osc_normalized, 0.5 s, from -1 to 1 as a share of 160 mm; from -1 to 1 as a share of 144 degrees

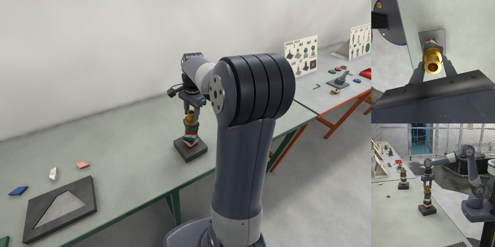R 514 -22 244, 0 0 -100, 88 47 0, 45. Base. Camera 20 133 705, 69 -18 -70, -25 -97 0

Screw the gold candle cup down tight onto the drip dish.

[0.001, 0.001, -0.016, 0.000, 0.001, 0.294, 0.91, 0.000, 0.000, 0.000]
